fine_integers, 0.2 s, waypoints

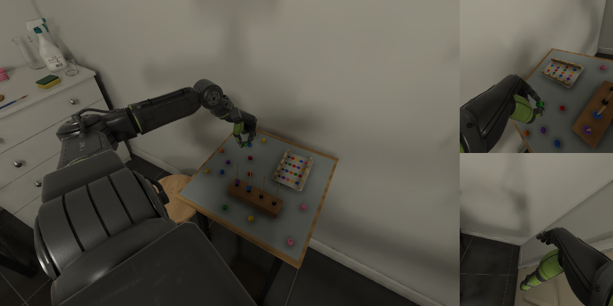R 465 -265 395, 0 0 -100, 100 0 0, 96, tips 15 -12 123, 21 106 124, 4 106 125, -13 107 122, -28 104 102. L 449 452 136, -2 -15 -99, -100 9 1, 5, tips 15 -32 124, 16 -59 126, 7 -45 65, -10 -43 57, -22 -41 52. Base. Head 51 46. Camera 72 64 636, 43 55 -72, 78 -62 0
46504,-26511,39460,-22200,-22201,24,9600,1495,-1203,12307,2111,10564,12424,395,10632,12533,-1254,10667,12163,-2814,10435,10223,44858,45232,13588,20342,-22349,1485,537,1519,-3155,12440,1590,-5887,12572,672,-4498,6457,-998,-4270,5737,-2186,-4126,5198,0,0,0,8975,7972

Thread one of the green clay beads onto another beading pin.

46500,-26536,39452,-22207,-22201,1,9600,1492,-1200,12307,2112,10562,12425,393,10631,12533,-1256,10666,12164,-2815,10434,10224,41442,36610,16271,18914,-23437,1463,0,1576,-3485,12344,1639,-5528,12462,677,-4365,6683,-994,-4167,5937,-2089,-4061,5416,-10,-2,1,8957,7968
